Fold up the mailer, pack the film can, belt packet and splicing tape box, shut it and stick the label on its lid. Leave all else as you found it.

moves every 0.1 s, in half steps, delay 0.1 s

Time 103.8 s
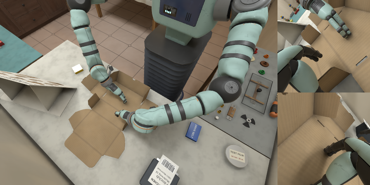C560 R463670339501600499576498435081t514489603i517589604m504588603e434568395 L478658300499600498585500447080t513521597i518406601m504404602e564595305

Lt500496502i500506502m500505502
Lt500496502i500506502m500505502
Lt500495502m500505500
Lt500496502i500504500m500504500
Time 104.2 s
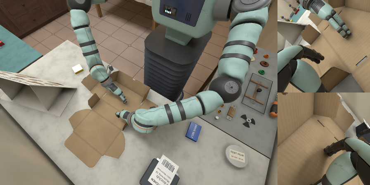C560 R463670339501600499576498435081t514489603i517589604m504588603e434568395 L478658300499600498585500447080t512517600i518413605m504410605e564595305

Lt500495503i500506500m500505500
Lm500506500
Lt500496502i500506500m500506500
Lt500495501i500506500m500505500
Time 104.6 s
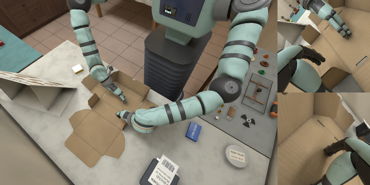C560 R463670339501600499576498435081t514489603i517589604m504588603e434568395 L478658300499600498585500447080t512512603i518419605m504416605e564595305

Lt500496501i500506500m500506500
Lt500496501i500506500m500505500
Lt500493500i500506500m500505500
Li500506500m500505500
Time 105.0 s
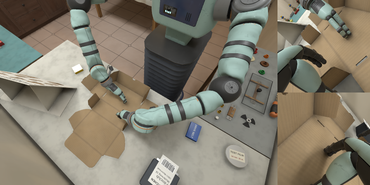C560 R463670339501600499576498435081t514489603i517589604m504588603e434568395 L478658300499600498585500447068t512507604i518427605m504424605e564595305

Lt500495500i500505500m500505500
Lt500494500i500505500m500505500
Lt500494500i500505500m500505500
Lt500494500i500505500m500505500
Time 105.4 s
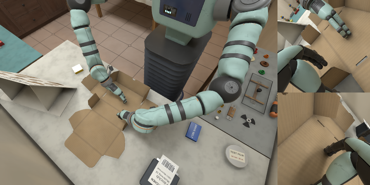C560 R463670339501600499576498435081t514489603i517589604m504588603e434568395 L478658300499600498585500447055t513499604i518433605m504430605e564595305

Lt500494500i500505500m500505500
Lt500494500i500505500m500505500
Lt500494500i500504500m500505500
Lt500494500i500504500m500505500
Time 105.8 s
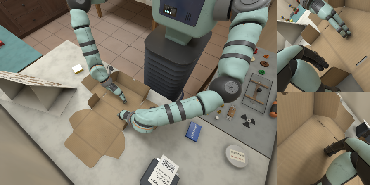C560 R463670339501600499576498435081t514489603i517589604m504588603e434568395 L478658300499600498585500447042t513492604i518439605m504435605e564595305

Lt500495500i500504500m500505500
Lt500495500i500504500m500505500
Lt500495500i500504500m500504500
Lt500495500i500504500m500505500
